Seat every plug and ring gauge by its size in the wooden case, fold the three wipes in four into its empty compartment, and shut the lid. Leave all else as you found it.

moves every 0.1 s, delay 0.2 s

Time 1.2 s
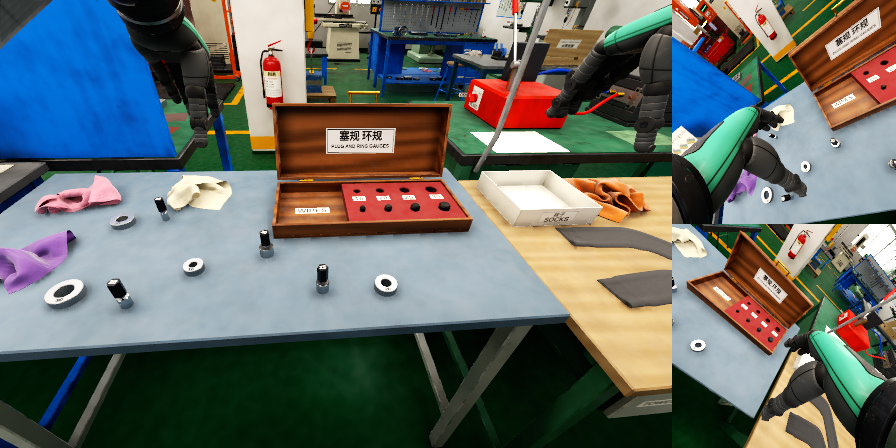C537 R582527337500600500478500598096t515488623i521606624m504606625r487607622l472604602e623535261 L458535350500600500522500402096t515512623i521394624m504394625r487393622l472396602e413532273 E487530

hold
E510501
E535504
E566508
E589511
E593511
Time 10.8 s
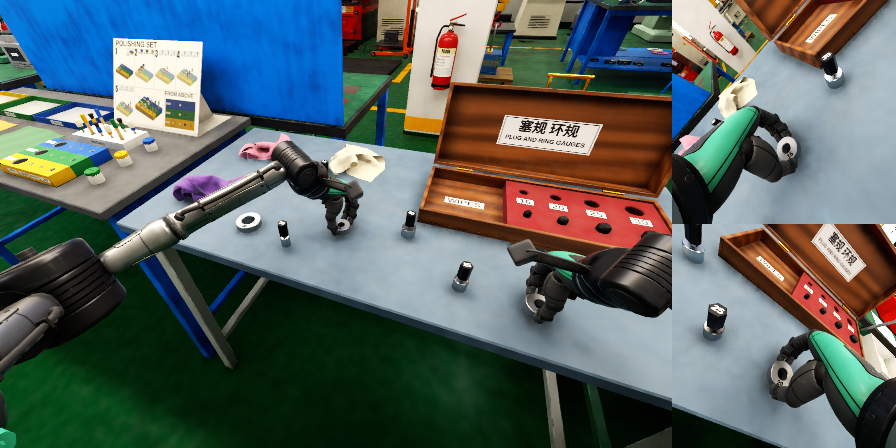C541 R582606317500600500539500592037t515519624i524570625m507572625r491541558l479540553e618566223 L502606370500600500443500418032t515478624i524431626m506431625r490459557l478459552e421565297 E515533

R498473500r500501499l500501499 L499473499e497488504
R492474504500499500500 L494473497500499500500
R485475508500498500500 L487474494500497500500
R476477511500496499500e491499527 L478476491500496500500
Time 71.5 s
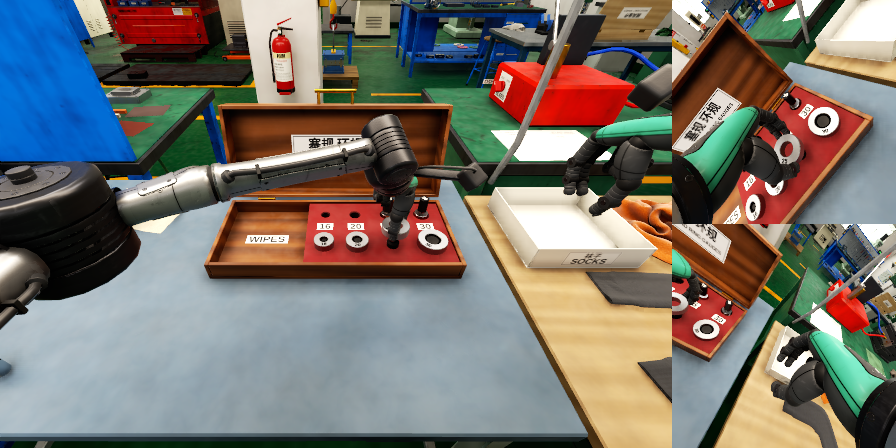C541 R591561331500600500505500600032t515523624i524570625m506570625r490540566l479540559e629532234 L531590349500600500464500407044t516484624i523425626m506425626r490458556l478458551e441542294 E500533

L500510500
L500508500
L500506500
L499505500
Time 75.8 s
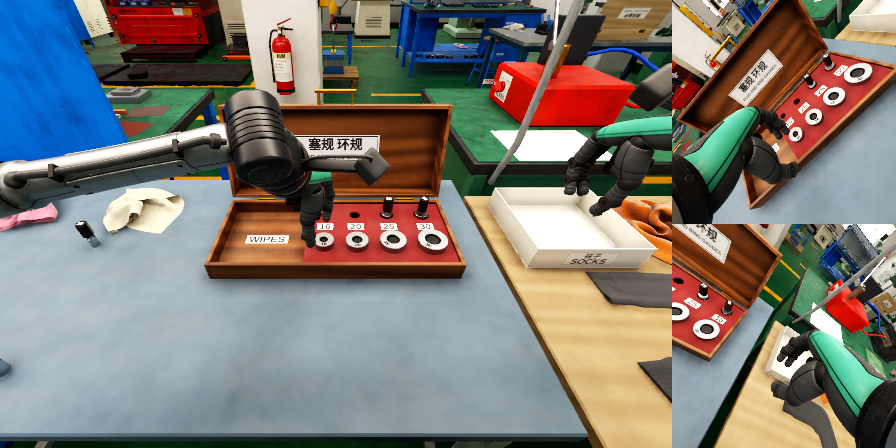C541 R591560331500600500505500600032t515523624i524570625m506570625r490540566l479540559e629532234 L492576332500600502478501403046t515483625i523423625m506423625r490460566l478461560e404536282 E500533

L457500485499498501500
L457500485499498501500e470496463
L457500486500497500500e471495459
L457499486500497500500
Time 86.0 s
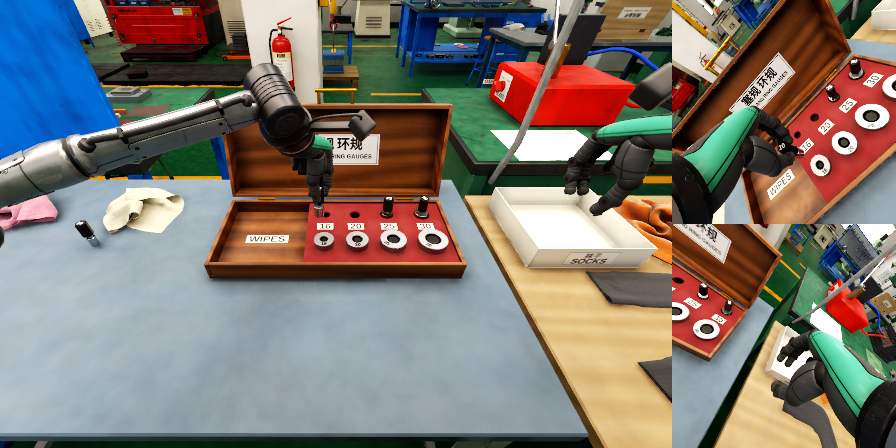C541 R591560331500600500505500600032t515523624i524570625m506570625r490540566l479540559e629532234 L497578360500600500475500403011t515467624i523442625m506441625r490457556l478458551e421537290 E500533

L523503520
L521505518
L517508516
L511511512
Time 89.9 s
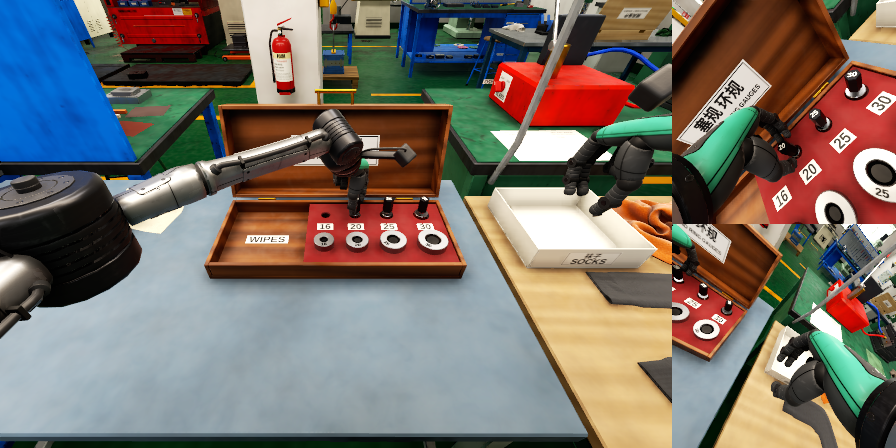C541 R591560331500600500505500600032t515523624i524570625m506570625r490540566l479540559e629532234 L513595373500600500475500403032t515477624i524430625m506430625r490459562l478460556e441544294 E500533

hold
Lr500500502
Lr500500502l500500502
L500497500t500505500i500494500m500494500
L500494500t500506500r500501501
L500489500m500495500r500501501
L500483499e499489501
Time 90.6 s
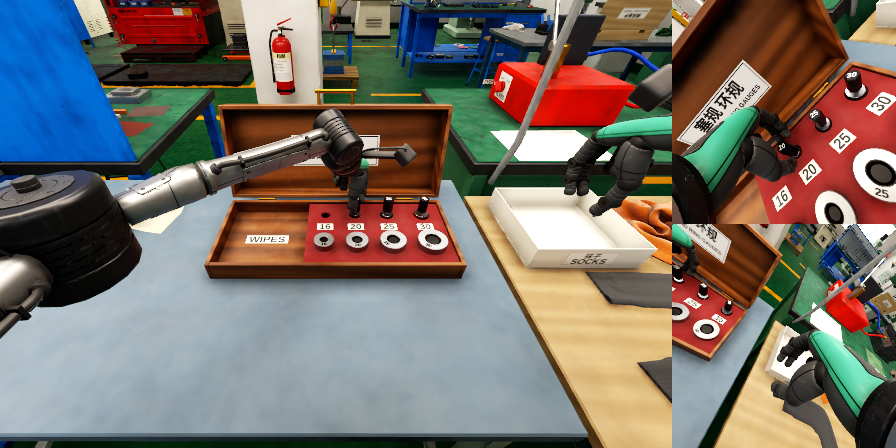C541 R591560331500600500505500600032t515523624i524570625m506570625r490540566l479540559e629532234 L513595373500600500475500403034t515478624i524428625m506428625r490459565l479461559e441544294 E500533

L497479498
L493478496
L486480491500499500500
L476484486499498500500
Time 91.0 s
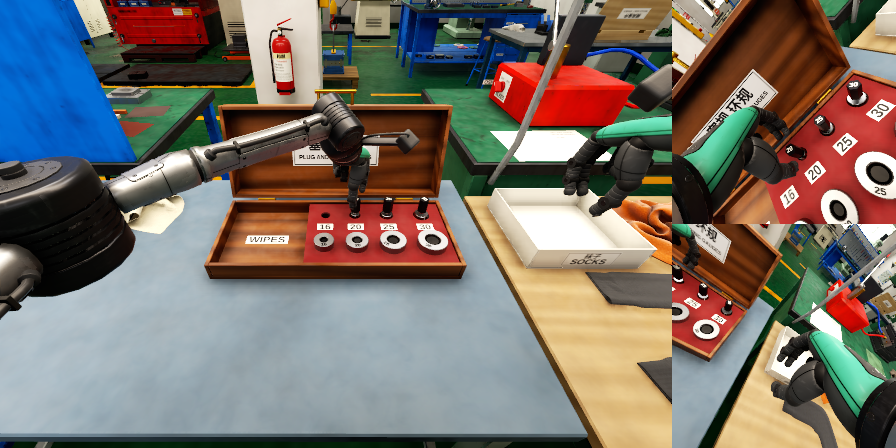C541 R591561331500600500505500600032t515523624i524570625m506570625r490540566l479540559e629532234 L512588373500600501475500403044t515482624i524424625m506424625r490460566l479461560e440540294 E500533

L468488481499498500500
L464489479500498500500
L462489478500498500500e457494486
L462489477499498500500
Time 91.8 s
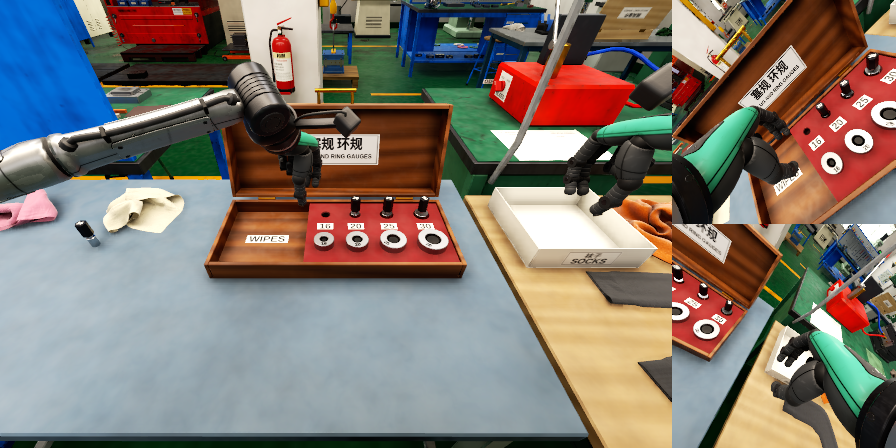C541 R591560331500600500505500600032t515523624i524570625m506570625r490540566l479540559e629532234 L487576358500600501480501402044t515483624i524424625m506424625r490460566l479461560e411536285 E500533

L455499498499497500500e474497479
L455500500499497500500
L455499500500498501500
L456500499500498500500
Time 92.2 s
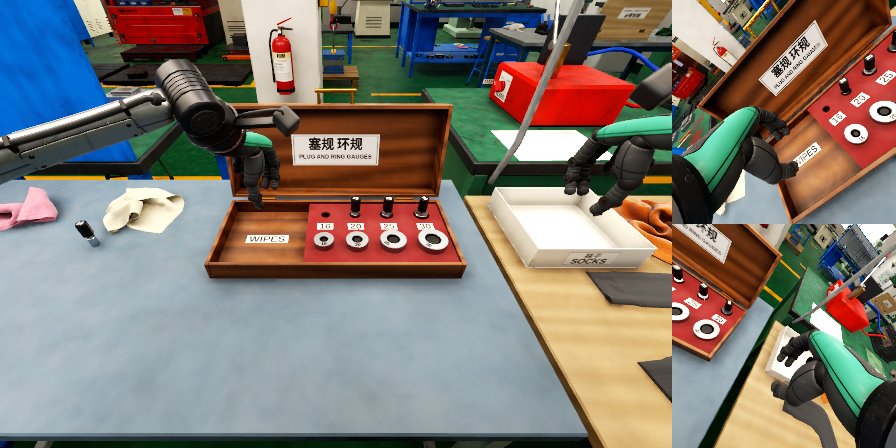C541 R591560331500600500505500600032t515523624i524570625m506570625r490540566l479540559e629532234 L468575355500600500484500401044t515483624i524424625m506424625r490460566l479461560e398536276 E500533

L455500500500497500500
L455500500500497500500
L455500500500497500500
L455499500499497501500e487496481
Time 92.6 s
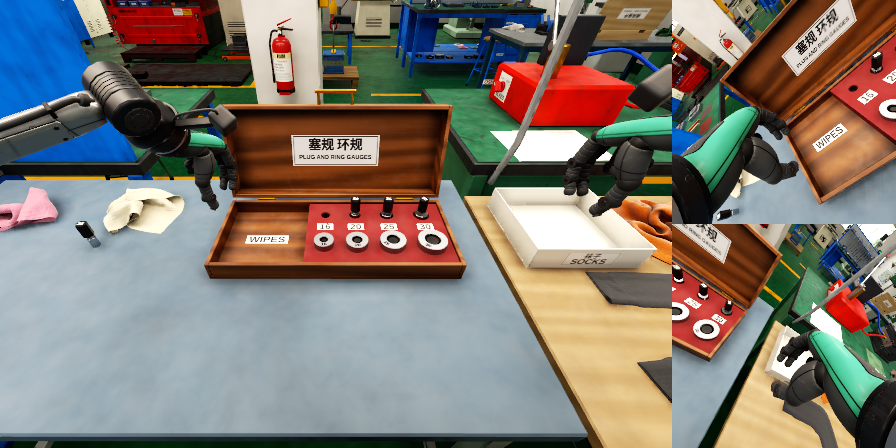C541 R591561331500600500505500600032t515523624i524570625m506570625r490540566l479540559e629532234 L448575355500600500488500401044t515483624i524424625m506424625r490460566l479461560e388536267 E500533

L455499500
L456499499500498500500
L455500499500497500500
L455500500500497500500
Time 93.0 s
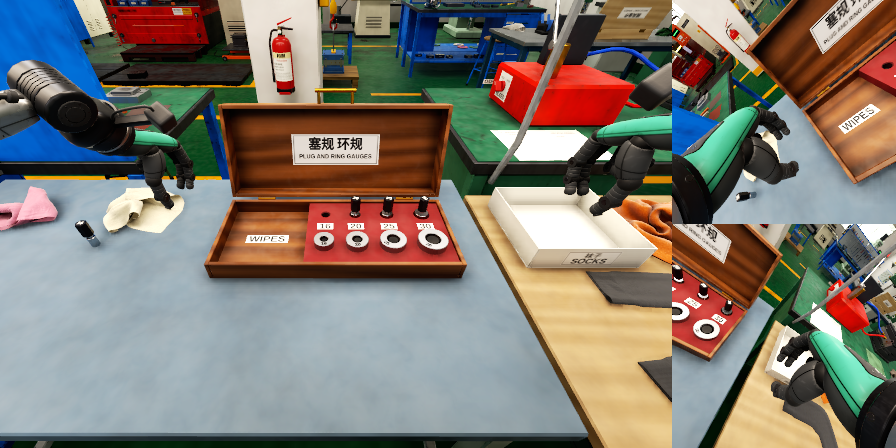C541 R591560331500600500505500600032t515523624i524570625m506570625r490540566l479540559e629532234 L429575355500600499492499400044t515483624i524424625m506424625r490460566l479461560e383535258 E500533

L455500500500497500500
L455499500500497500500
L456500499500497500500
L457500499
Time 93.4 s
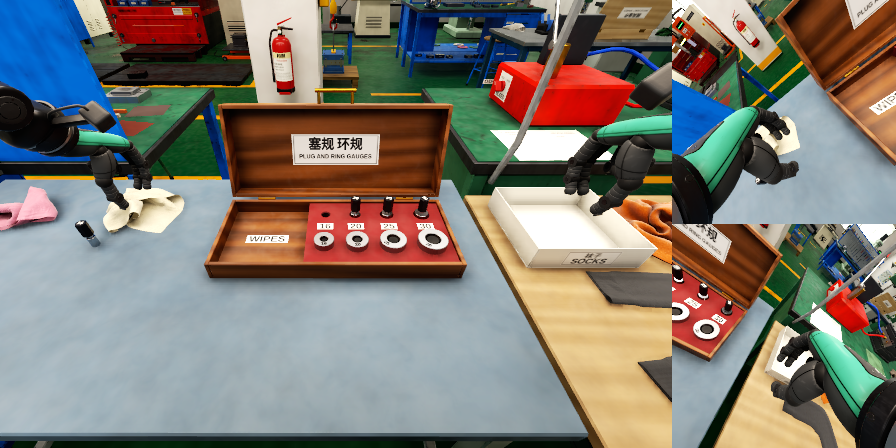C541 R591560331500600500505500600032t515523624i524570625m506570625r490540566l479540559e629532234 L409575355500600500496500400044t515483624i524424625m506424625r490460566l479461560e379536251 E500533

L458502501500498500500
L461505503
L466509505e501499501
L471512506500499501500
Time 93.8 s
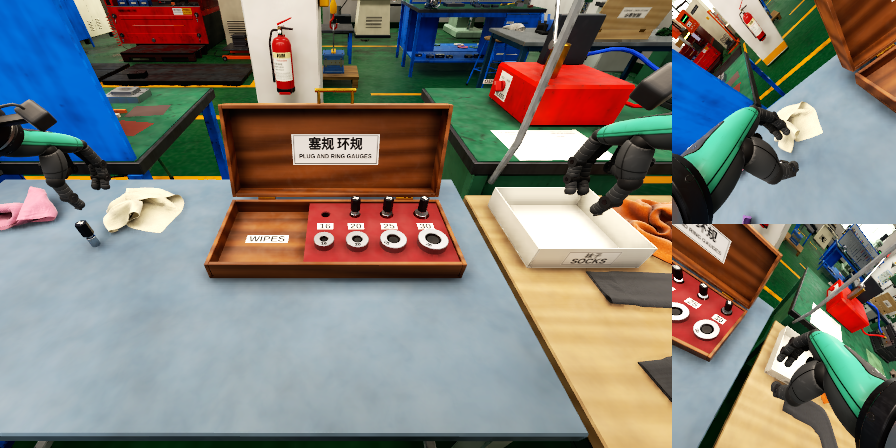C541 R591560331500600500505500600032t515523624i524570625m506570625r490540566l479540559e629532234 L390575355500600499500499400044t515483624i524424625m506424625r490460566l479461560e378536248 E500533

L477511506
L484509504
L491504502501500500500
hold
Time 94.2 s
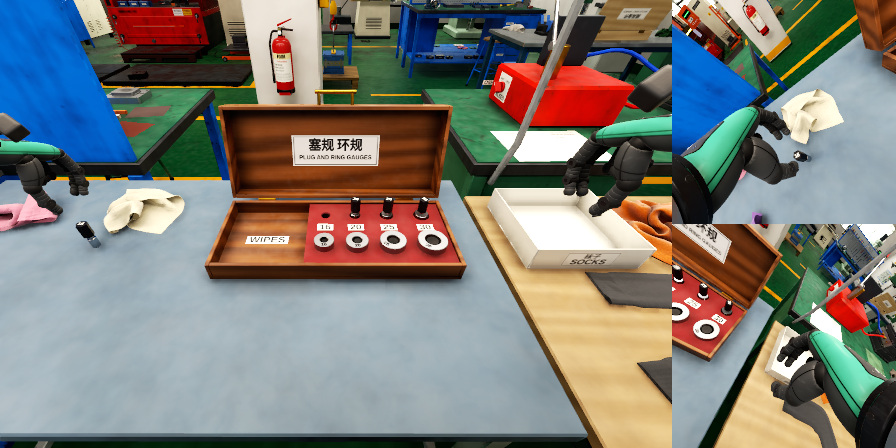C541 R591561331500600500505500600032t515523624i524570625m506570625r490540566l479540559e629532234 L377580358500600499501499400044t515483624i524424625m506424625r490460566l479461560e379537250 E500533

hold
L500499500
hold
hold
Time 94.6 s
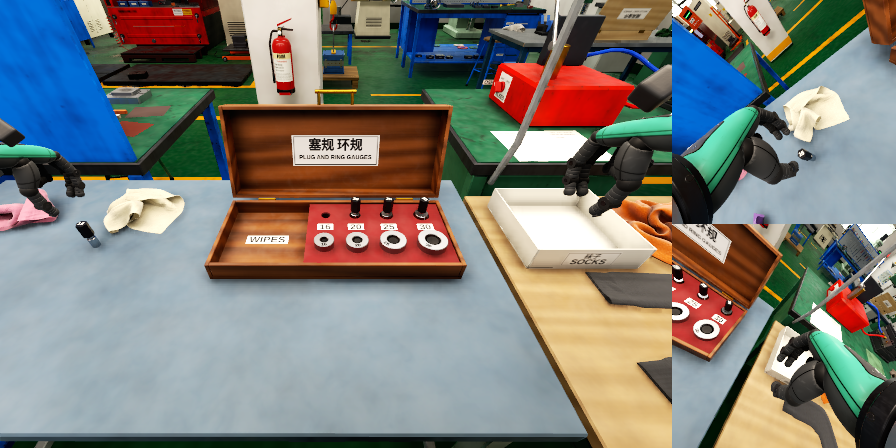C541 R591561331500600500505500600032t515523624i524570625m506570625r490540566l479540559e629532234 L374582359500600500501500400044t515483624i524424625m506424625r490460566l479461560e379537250 E500533

L500502500t500494500i500505500m500505500
L500506500
L500512499i500505500m500505500
L501516499t501494499m500502499l500500499
L500519500t500499500i500501500m500501500l501500500
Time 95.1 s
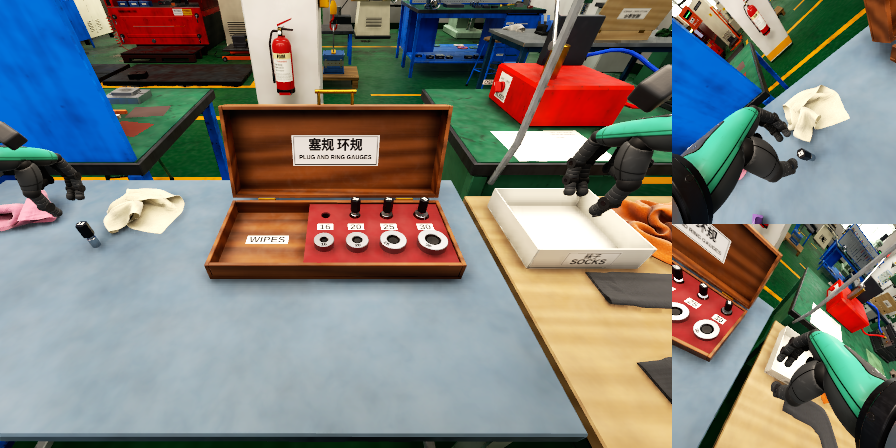C541 R591561331500600500505500600032t515523624i524570625m506570625r490540566l479540559e629532234 L374583359500600500501500400035t515478624i524428625m506428625r490460566l479461560e379537250 E500533

L500519500t500501500
L500518499
L500516500
L500514500
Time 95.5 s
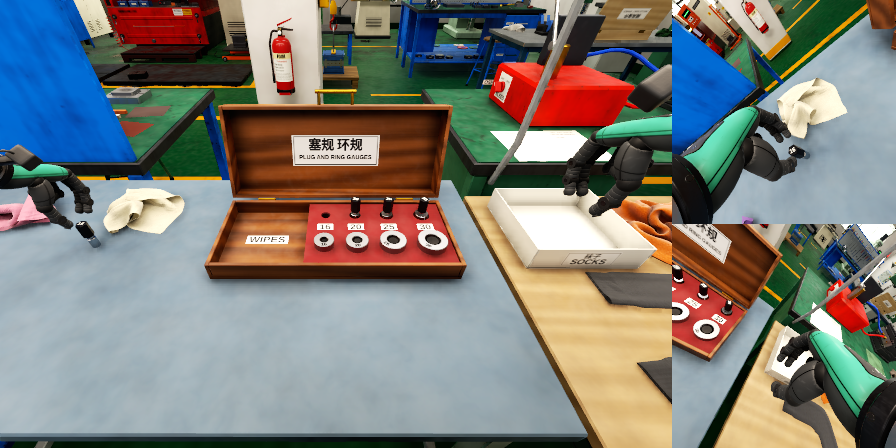C541 R591561331500600500505500600032t515523624i524570625m506570625r490540566l479540559e629532234 L375592358500600500501500400032t515476624i524430625m506429625r490460566l479461560e379539250 E500533

L500512500
L500509500
L500506500
hold
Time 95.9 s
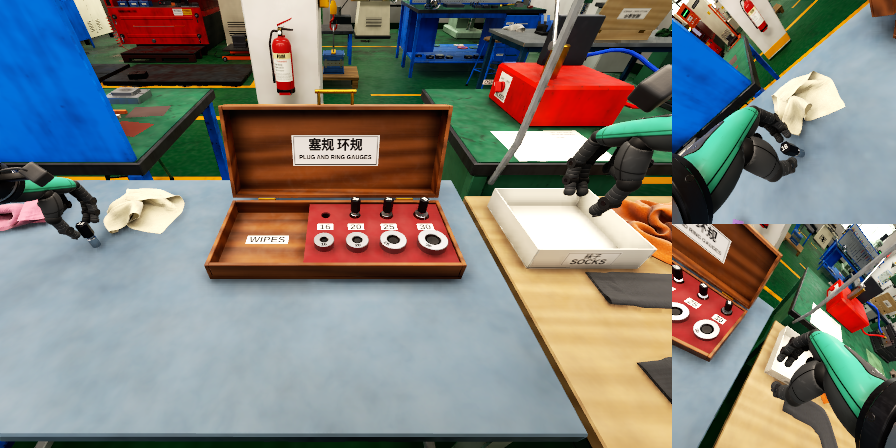C541 R591561331500600500505500600032t515523624i524570625m506570625r490540566l479540559e629532234 L374598358500600500501500400032t515477624i524430625m506429625r490460566l479461560e379541250 E500533

hold
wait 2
Lt500498500i500503500m500503500
Lt500496500i500505500m500505500
Lt500496500i500505500m500505500
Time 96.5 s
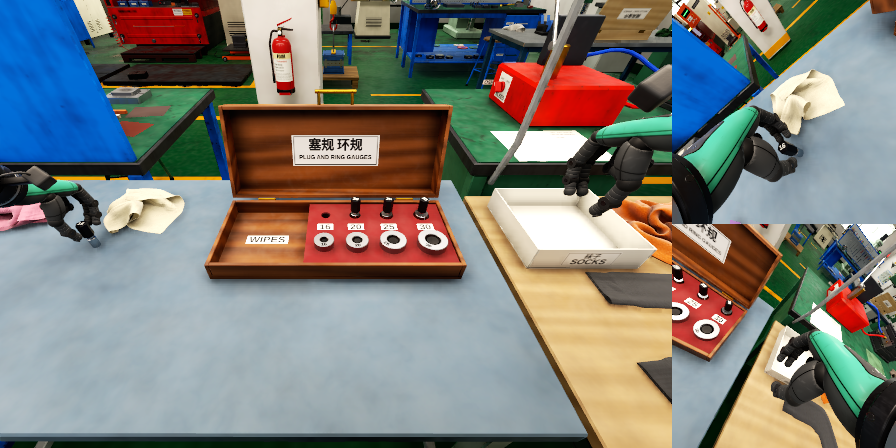C541 R591561331500600500505500600032t515523624i524570625m506570625r490540566l479540559e629532234 L374599358500600500501500400032t515477624i524430625m506430625r490460566l479461560e379541250 E500533

Lt500496500i500505500m500505500
Lt500496500i500505500m500505500
Li500505500m500505500
Lt500496500i500505500m500505500
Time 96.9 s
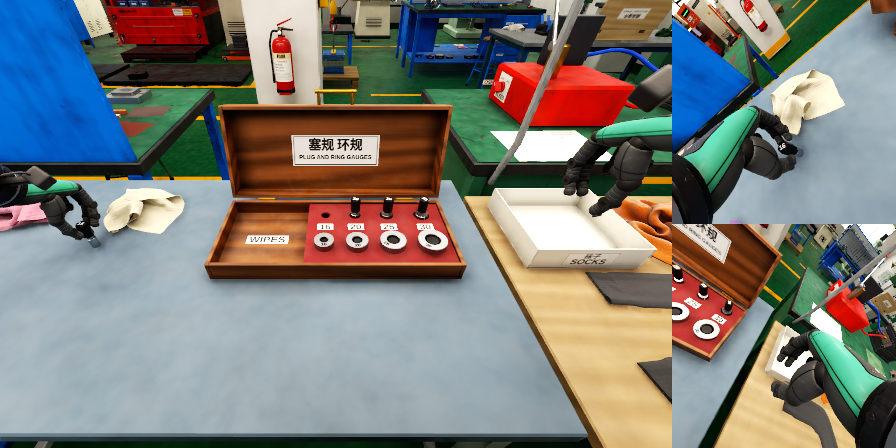C541 R591561331500600500505500600032t515523624i524570625m506570625r490540566l479540559e629532234 L374599358500600500501500400021t515472624i524436625m506436625r490460566l479461560e379541250 E500533

Lt500496500i500505500m500505500
Lt500499500i500501500m500501500
Lt501492498i499504499m500503498r500500499l500500499
Lt502483495i498507497m500507496r500500497l500500497
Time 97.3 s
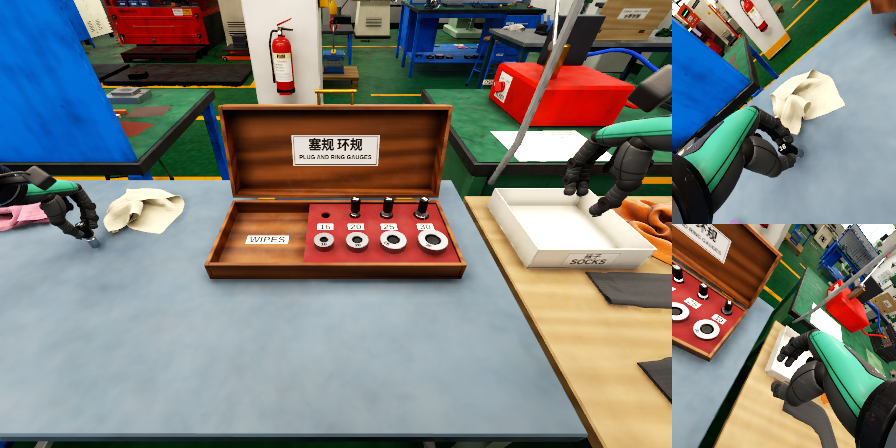C541 R591561331500600500505500600032t515523624i524570625m506570625r490540566l479540559e629532234 L374599358500600500501500400014t515470625i524441626m506441626r490460566l479461560e379541251 E500533

Lt502478492i498510496m500510495
L500500500500501500500t502480493r500500497l500500497
Lt502479493i498511496m499511496r500500497
Lm499511495r500500497l501499498
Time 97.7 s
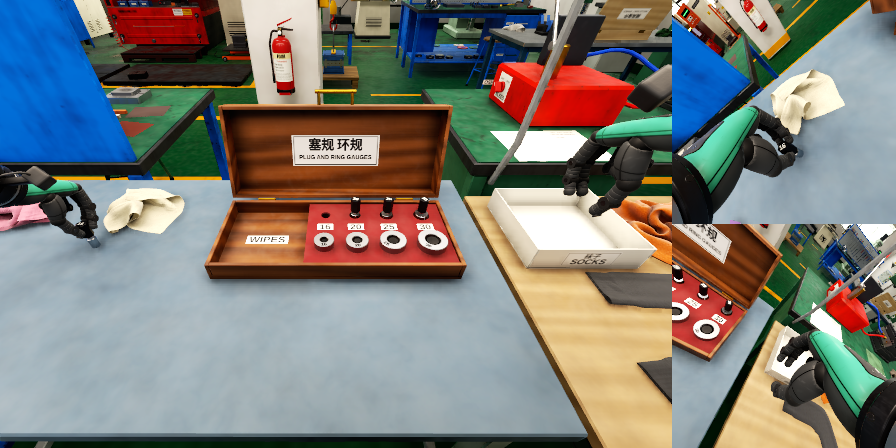C541 R591561331500600500505500600032t515523624i524570625m506570625r490540566l479540559e629532234 L374599358500600500501500400011t516468624i524441625m507441625r490460563l479460557e379541250 E500533

Lr500500497l501499498
hold
L500499500r500499497l500500498
L500496499
L500492499l500500498
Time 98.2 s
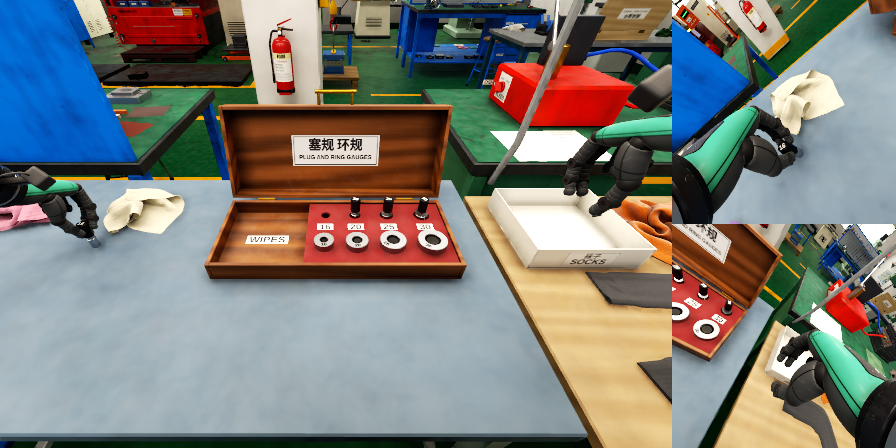C541 R591561331500600500505500600032t515523624i524570625m506570625r490540566l479540559e629532234 L374599358500600500500500400011t516467624i524442625m506442625r490460559l479460554e379541251 E500533

L501485498
L501479497r499499499l500499499
L501476496
L501475496
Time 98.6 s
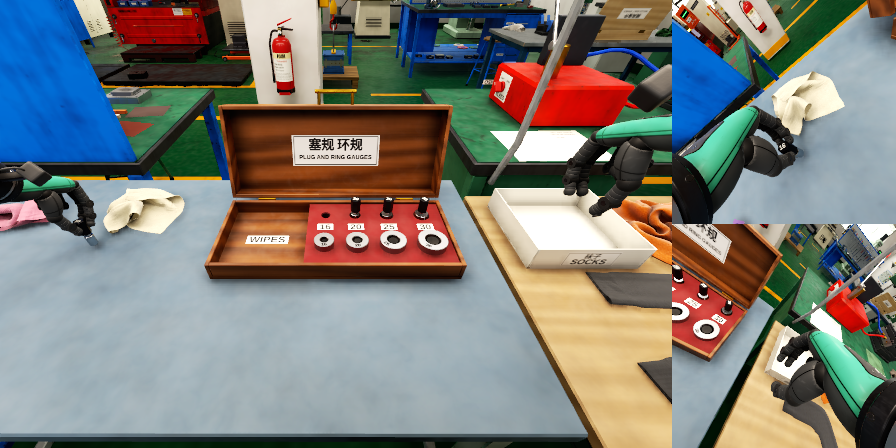C541 R591561331500600500505500600032t515523624i524570625m506570625r490540566l479540559e629532234 L375596358500600500500500400011t516467624i524442625m506442625r491459557l479460552e379540250 E500533

L503476497r500498499
L508479497
L520484497500501500500
L531489498e499495499
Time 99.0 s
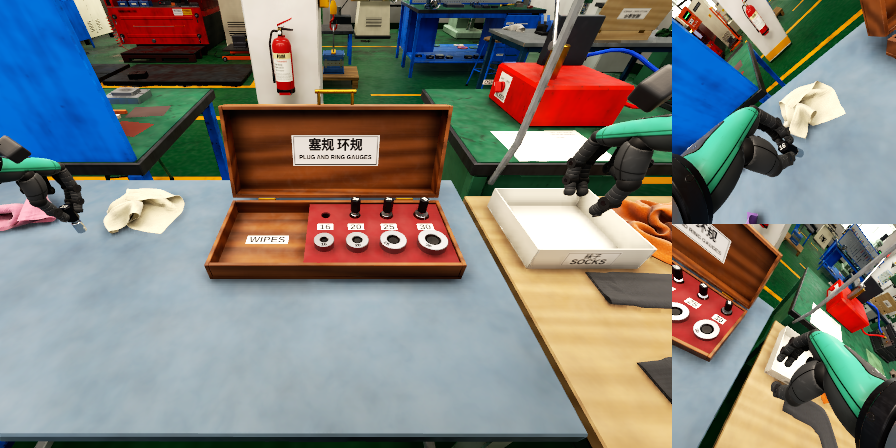C541 R591561331500600500505500600032t515523624i524570625m506570625r490540566l479540559e629532234 L375585357500600500500500400011t516467624i524442625m506442625r490458556l478459551e378538248 E500533

L539494499499502500500e500494500
L543496499499503500500e501497503
L545497499
L545497499500502500500
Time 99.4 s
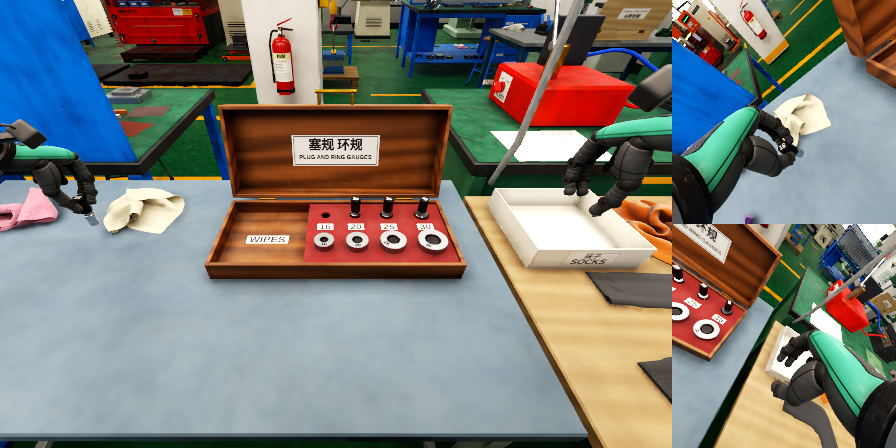C541 R591560331500600500505500600032t515523624i524570625m506570625r490540566l479540559e629532234 L387580356500600500498500400011t516467624i524442625m506442625r490457556l478459551e378536247 E500533

L545497498500503500500
L546497498500503499500
L546497499500502499500
L545497499500502500500
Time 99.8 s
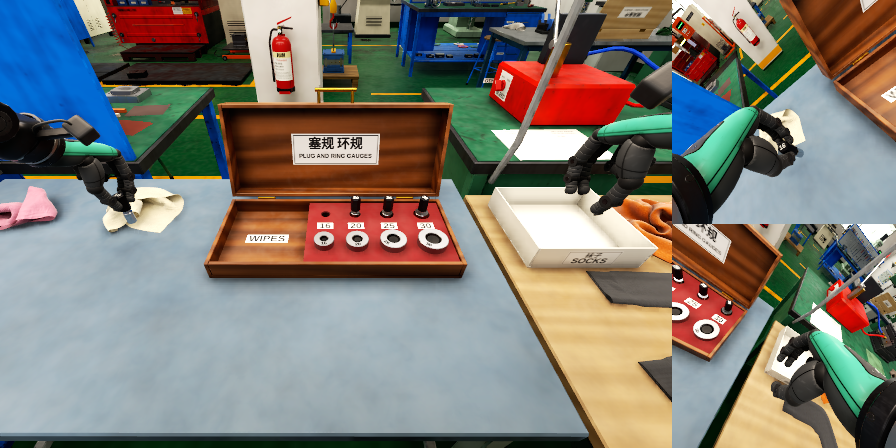C541 R591560331500600500505500600032t515523624i524570625m506570625r490540566l479540559e629532234 L409579355500600500494500400011t516467624i524442625m506442625r490457556l478459551e379536251 E500533

L545497499500502500500
L545497499500503500500
L545497499500503500500e512497520
L544496499500502500500
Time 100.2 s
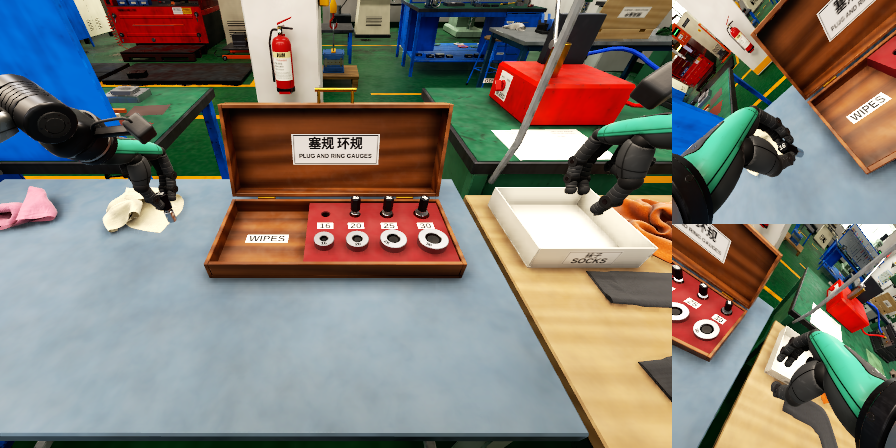C541 R591560331500600500505500600032t515523624i524570625m506570625r490540566l479540559e629532234 L427578354500600500491500400011t516467624i524442625m506442625r490457556l478459551e382536256 E500533

L542497501500502500500
L540499503500502500500
L536500507500502500500t501480492
L533501510500502499500
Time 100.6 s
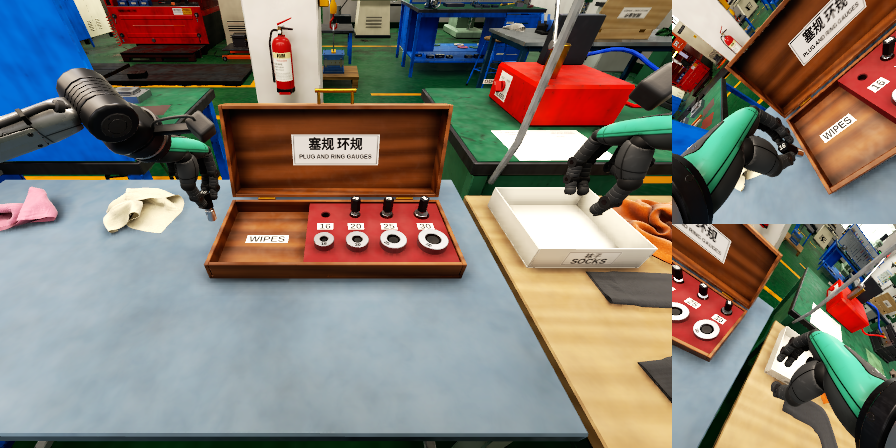C541 R591560331500600500505500600032t515523624i524570625m506570625r490540566l479540559e629532234 L446577354500600500488500401011t516467624i524442625m506442625r490457556l478459551e387536265 E500533

L532502512500502499500
L531502512500502500500e521498520
L531502512501502500500e522497519
L531502512501502500500
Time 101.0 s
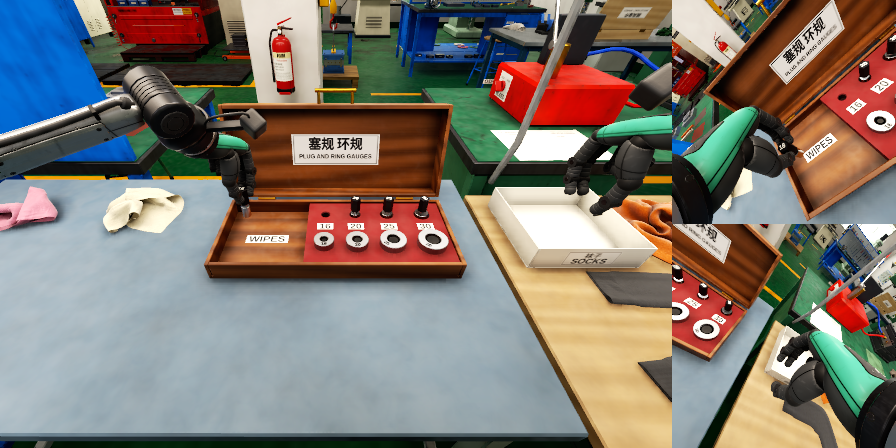C541 R591560331500600500505500600032t515523624i524570625m506570625r490540566l479540559e629532234 L461578358500600499485499401011t516467624i524442625m506442625r490457556l478459551e396537274 E500533

L531502512
L531502512500502500500
L531502512
L531502512501502500500
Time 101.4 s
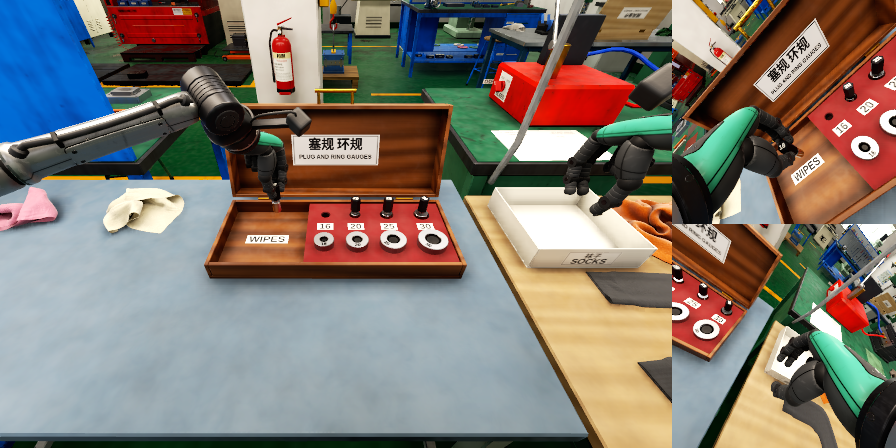C541 R591560331500600500505500600032t515523624i524570625m506570625r490540566l479540559e629532234 L475579364500600500482500402011t516467624i524442625m506442625r490457556l478459551e406537283 E500533

L530503512
L527504512500501500500
L522507511500501500500e523500508
L516509510e518500506
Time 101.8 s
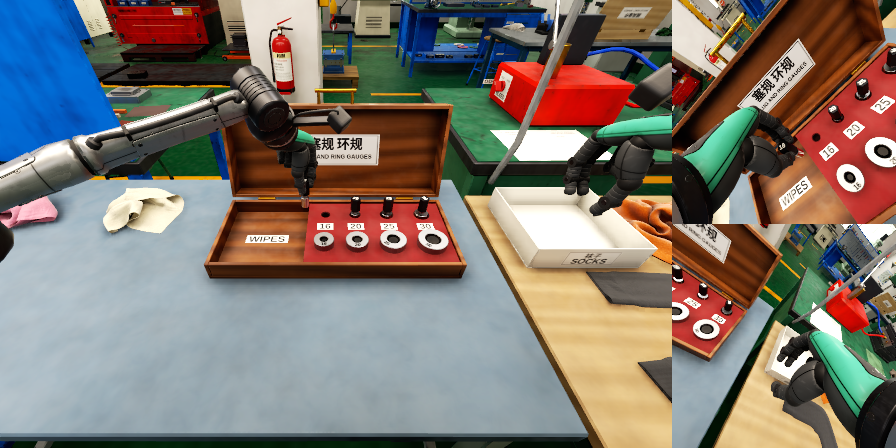C541 R591560331500600500505500600032t515523624i524570625m506570625r490540566l479540559e629532234 L488580369500600500479500402011t516467624i524442625m506442625r490457556l478459551e418538289 E500533

L510507507
L506505504
hold
hold
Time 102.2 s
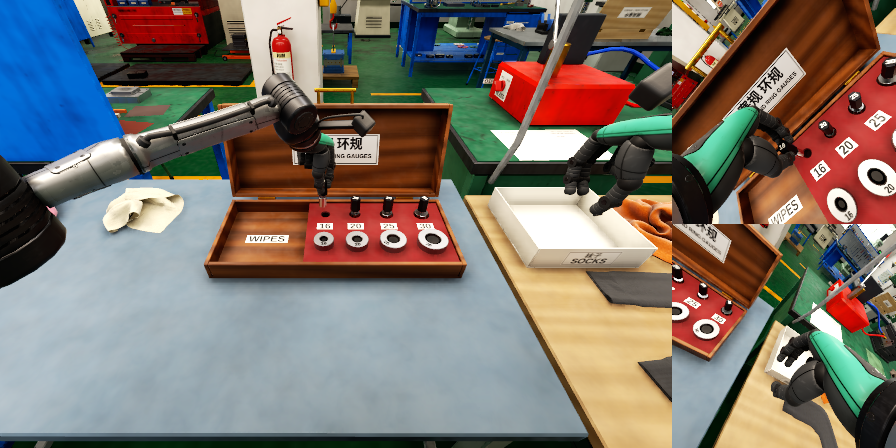C541 R591560331500600500505500600032t515523624i524570625m506570625r490540566l479540559e629532234 L496584373499600499479499402011t516467624i524442625m506442625r490457556l478459551e427538292 E500533

hold
L500499500
L500500500
L500502500
L500506500t500480493
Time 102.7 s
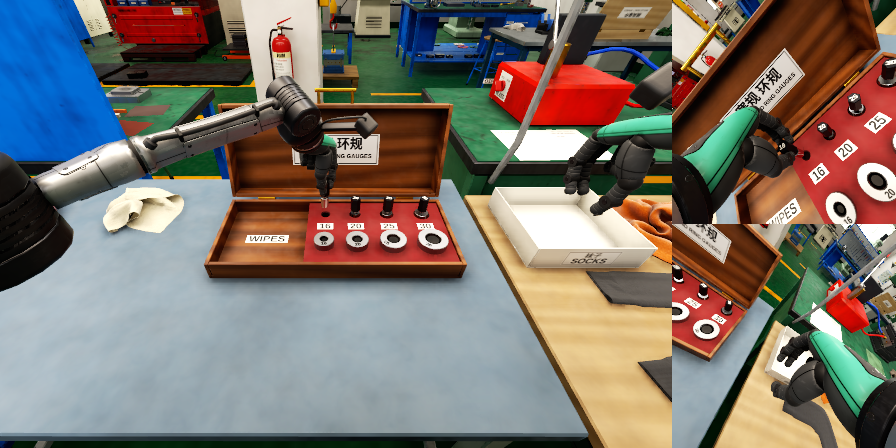C541 R591560331500600500505500600032t515523624i524570625m506570625r490540566l479540559e629532234 L497584374500600500479500402011t516467624i524442625m506442625r490457556l478459551e428538292 E500533

L500509499
L500510499
L500509500
L500507500
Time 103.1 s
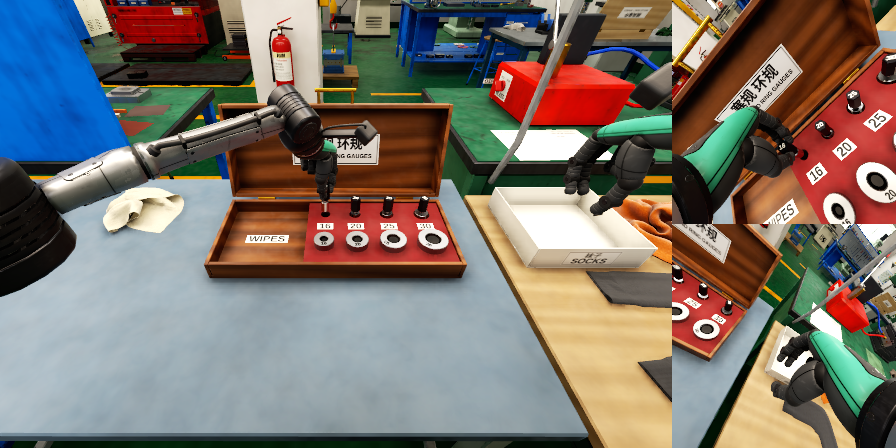C541 R591560331500600500505500600032t515523624i524570625m506570625r490540566l479540559e629532234 L497588373500600500479500402011t515467624i524442625m506441625r490457556l478459551e428540292 E500533

L500506499
L500505499
L499505500
L499504500
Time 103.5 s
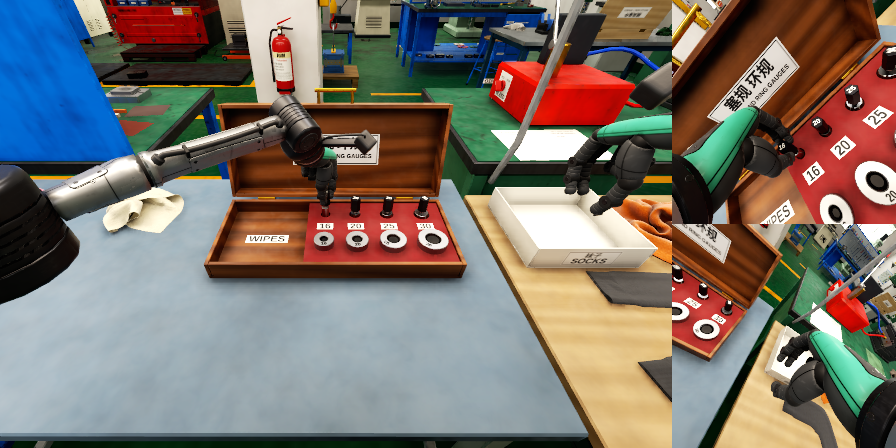C541 R591560331500600500505500600032t515523624i524570625m506570625r490540566l479540559e629532234 L497591373500600500479500402011t515467624i524442625m506442625r490457556l478459551e428541292 E500533

L500505500
L500505500
L500504500
L500502500
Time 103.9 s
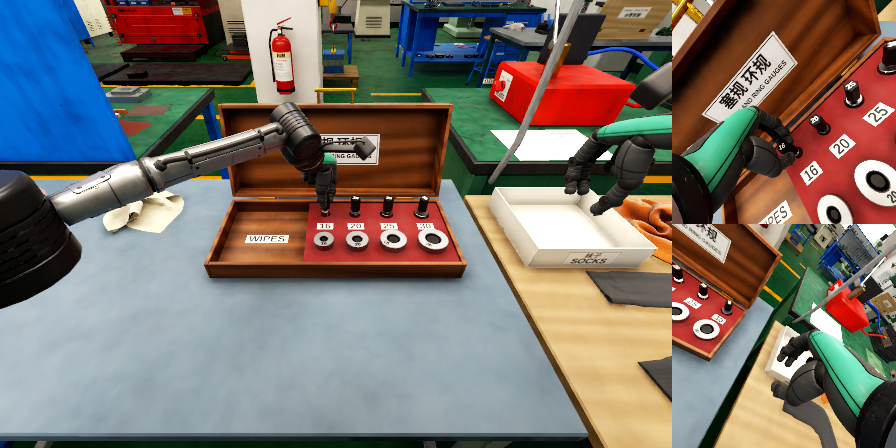C541 R591560331500600500505500600032t515523624i524570625m506570625r490540566l479540559e629532234 L497593374500600500479500402011t515468624i524442625m506442625r490457556l478459551e428543292 E500533

L500501500
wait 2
Lt501490497i499505498m500505498
Lt500501500i500501500m500501500
Li500499500m500499500
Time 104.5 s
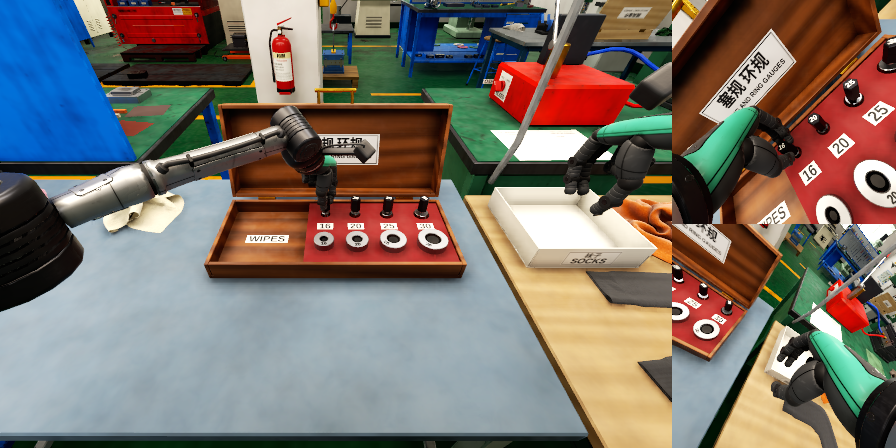C541 R591560331500600500505500600032t515523624i524570625m506570625r490540566l479540559e629532234 L497594374500600500479500402011t515468624i524442625m506442625r490457556l478459551e428543292 E500533

Lt500501500i500498500m500498500
Lt500501500i500497500m500497500
Lt500502500i500497500m500497500
Lt500508500i500490500m500491500r500502503l500501502
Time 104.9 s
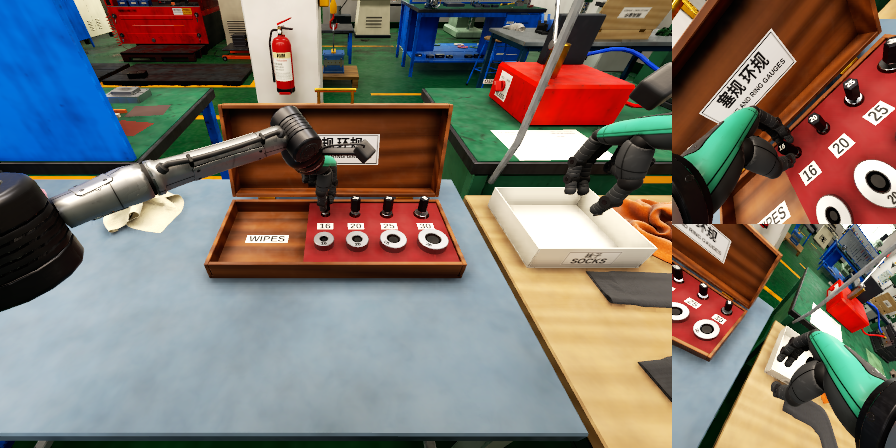C541 R591560331500600500505500600032t515523624i524570625m506570625r490540566l479540559e629532234 L497594374500600500479500402015t515470624i525441625m506440625r490457556l478459551e428543292 E500533

Li499491500r500503504l500502505
Lt500505500m500494500r500502507
Lt500501500
Lt500499500r500500504l501500502
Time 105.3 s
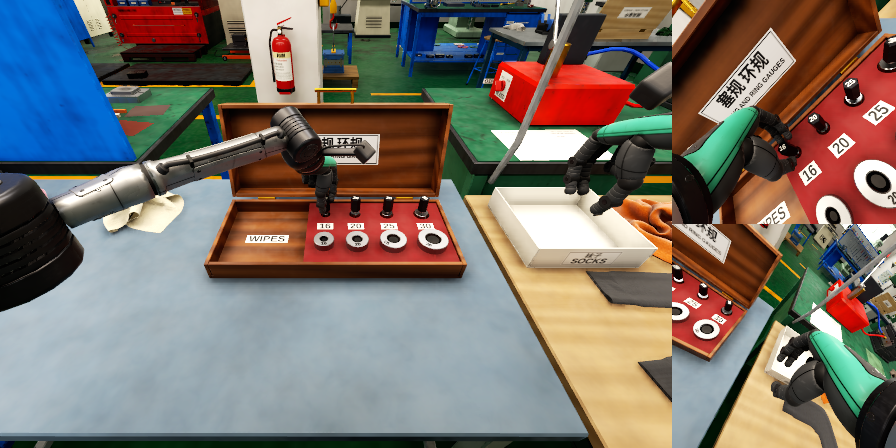C541 R591560331500600500505500600032t515523624i524570625m506570625r490540566l479540559e629532234 L497595374500600500479500402030t515477624i524432625m506432625r490459559l478460553e428543292 E500533

hold
Lr500500502l500500502
Lr500500502l500500502
hold
Rt500494500i500507500m500507500 L500498500t500506500i500494500m500494500
R498500501500499500500t500491500i500509500m500509500 L500495500t500509500i500491500m500491500
